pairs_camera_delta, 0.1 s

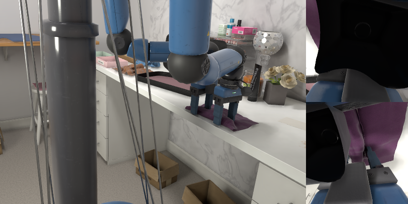R 255 62 975, -6 94 33, 85 -13 51, 59. L 186 29 1063, -6 94 32, -85 11 -51, 59. Base. Camera 1126, 6 -94 -32

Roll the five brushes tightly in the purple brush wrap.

R: position x=+0 y=+0 z=+0 grip=-2 | L: position x=+0 y=+0 z=+0 rotation rx=-0.2 ry=+0.0 rz=-0.1 grip=-1 | base forward=+0 left=+0 turn_left=+0.0
